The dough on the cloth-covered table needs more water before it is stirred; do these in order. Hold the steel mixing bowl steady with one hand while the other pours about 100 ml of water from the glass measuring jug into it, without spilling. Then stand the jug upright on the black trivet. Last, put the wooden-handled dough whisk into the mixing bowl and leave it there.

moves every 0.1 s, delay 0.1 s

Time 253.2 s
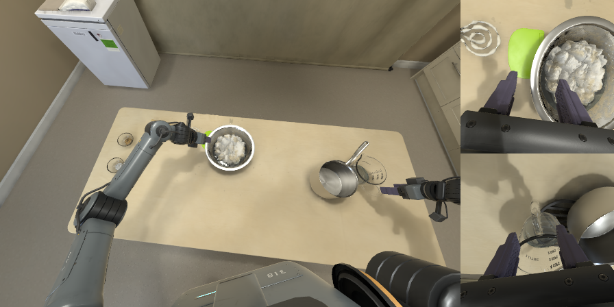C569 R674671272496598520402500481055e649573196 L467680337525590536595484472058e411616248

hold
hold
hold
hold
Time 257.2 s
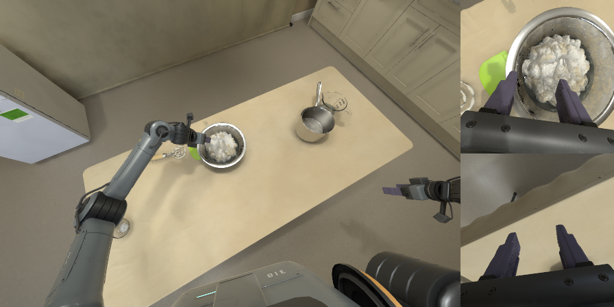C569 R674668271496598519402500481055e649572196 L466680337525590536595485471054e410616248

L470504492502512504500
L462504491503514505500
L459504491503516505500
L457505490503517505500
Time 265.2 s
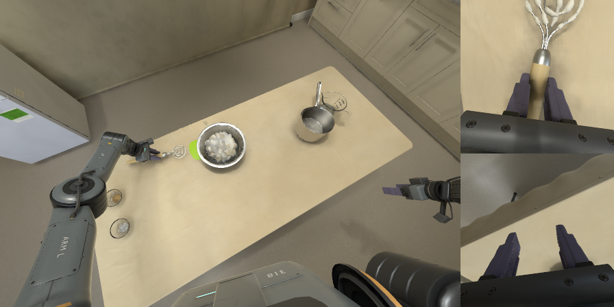C569 R674668271496598519402500481055e649572196 L397706325532594513523505403025e404599255

L508452500
L518457501499501501500
L528465503499501503500
L541480505499500504500
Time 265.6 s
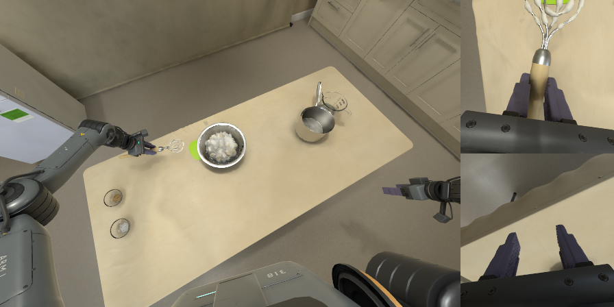C569 R674669271496598519402500481055e649572196 L400688325531594513523506403025e390583250

L549494506498500505500
L553500506498500505500
L552501507499500505500
L551502506499500505500
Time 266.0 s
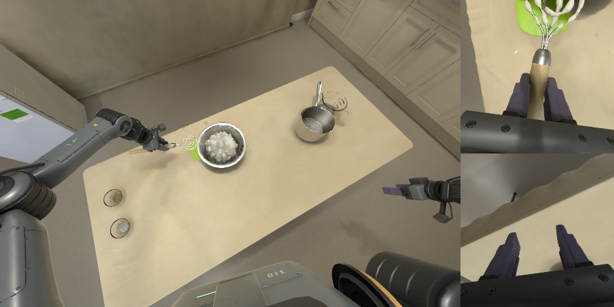C569 R674669271496598519402500481055e649572196 L422681327524597510522505403025e393580254

L552502506499500505500
L552501506499499505500
L552501506499500505500
L551502506499500505500
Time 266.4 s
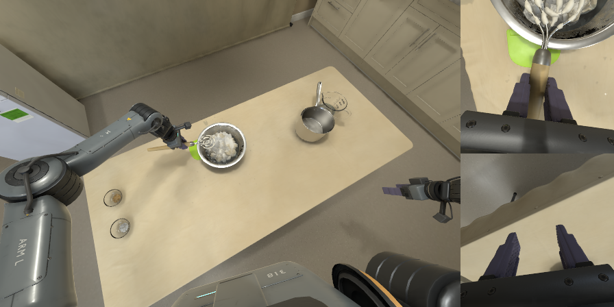C569 R674669271496598519402500481055e649572196 L445681330516598509523505403025e406581263

L550502506498500505500
L545504505499500505500
L538508504499500504500
L525512503499500503500
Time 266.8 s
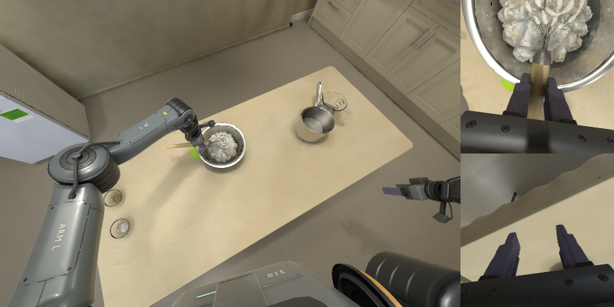C569 R674669271496598519402500481055e649572195 L466682332509599507522505403025e425582270

L515514502
L507517501
L503518500501500501500
L502516501
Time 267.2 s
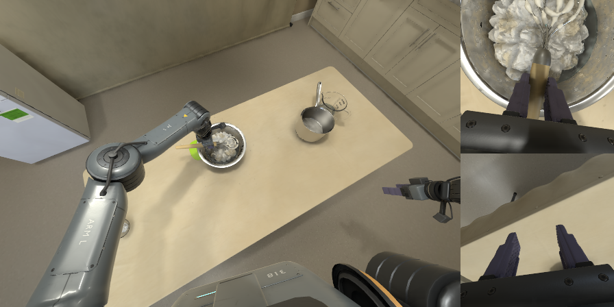C569 R674669271496598519402500481055e649572196 L475689333506600506522505403025e437587272

L501513501500500500500
L500507500
hold
hold
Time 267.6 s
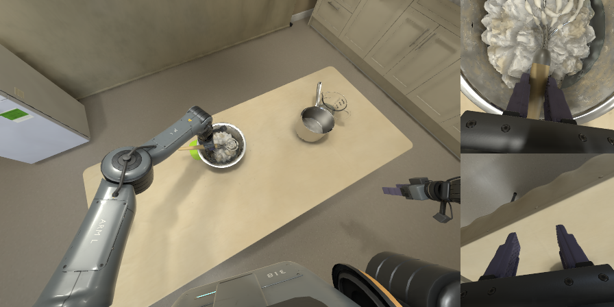C569 R674669271496598519402500481055e649572196 L475694333506600507522505403025e440590271

hold
hold
hold
L500501500500500500518
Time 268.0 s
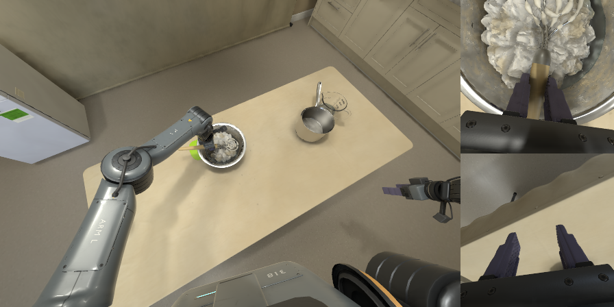C569 R674669271496598519402500481055e649572196 L475694333506600507522505403025e440590271

hold
hold
hold
hold
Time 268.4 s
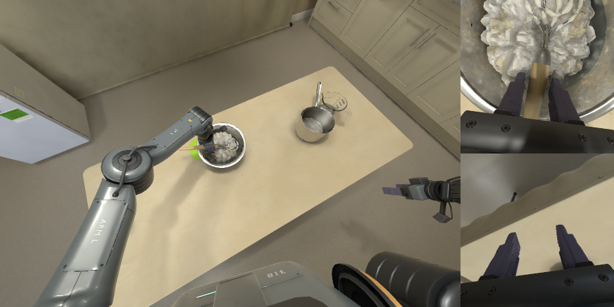C569 R674669271496598519402500481055e649572196 L475695333506600507522505403043e440591271

hold
hold
hold
hold
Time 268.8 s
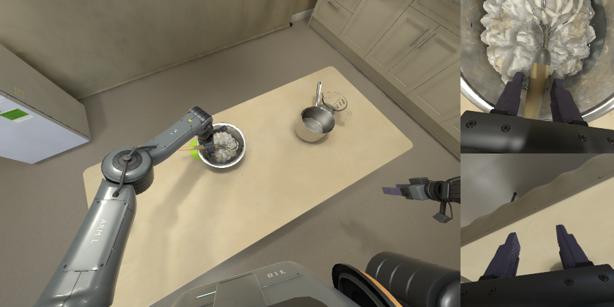C569 R674669271496598519402500481055e649572196 L475695333506600507522505403043e440591271

hold
L499499500
L499494500
L499488499
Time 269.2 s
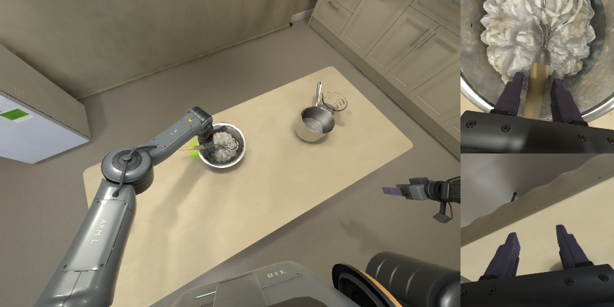C569 R674669271496598519402500481055e649572196 L475695333506600507522505403043e440590271

L499479499
L498470499
L498461498
L498457498
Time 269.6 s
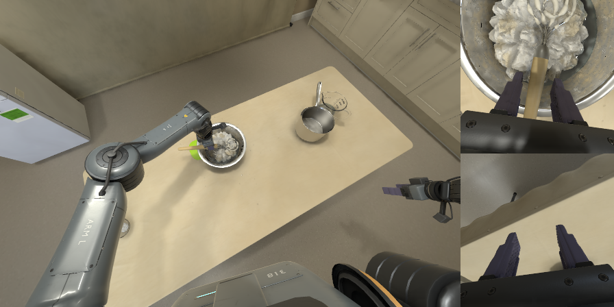C569 R674669271496598519402500481055e649572196 L475686333506600507522505403043e435585272

L498460498
L499467498
L500477499
L499487499
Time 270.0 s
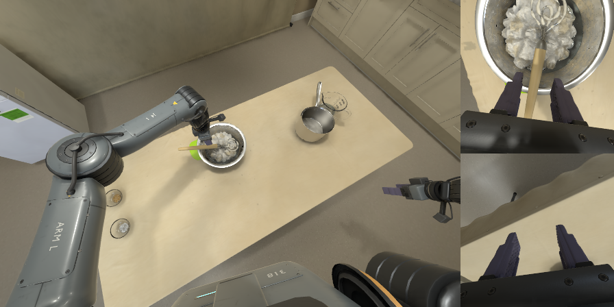C569 R674669271496598519402500481055e649572196 L474668332506600507522506403043e428575272

L500495499
hold
hold
hold
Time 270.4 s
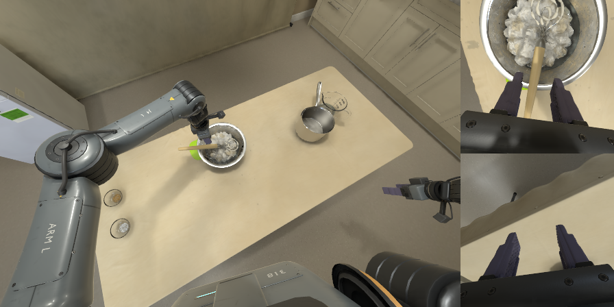C569 R674669271496598519402500481055e649572196 L474665332506600507522505403043e427573272

hold
hold
hold
hold
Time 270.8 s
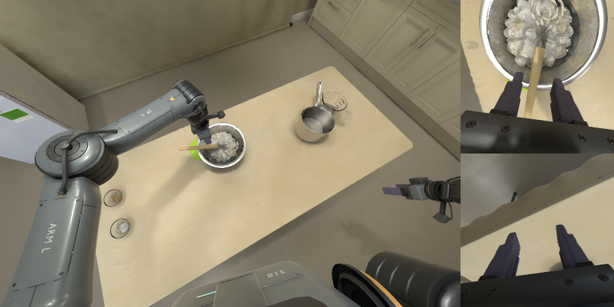C569 R674669271496598519402500481055e649572196 L474665332506600507522505403043e427573272

hold
hold
hold
hold
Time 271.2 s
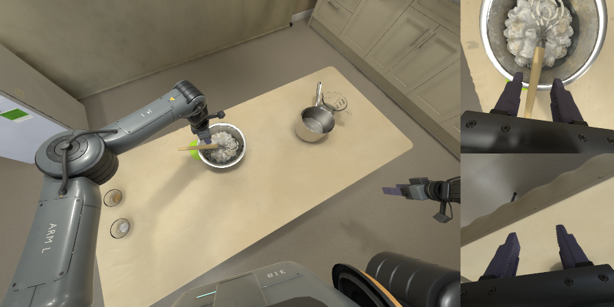C569 R674669271496598519402500481055e649572196 L474665332506600507522505403043e427573272

hold
hold
hold
hold
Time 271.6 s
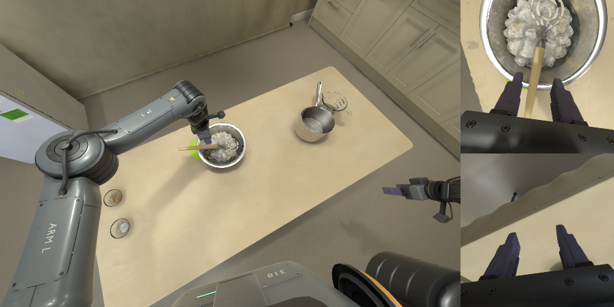C569 R674669271496598519402500481055e649572196 L474665332506600507522505403043e427573272

hold
hold
hold
hold
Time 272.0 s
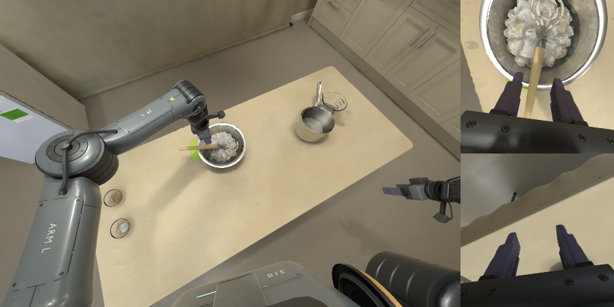C569 R674669271496598519402500481055e649572196 L474665332506600507522505403043e427573272

hold
hold
hold
hold
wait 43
done
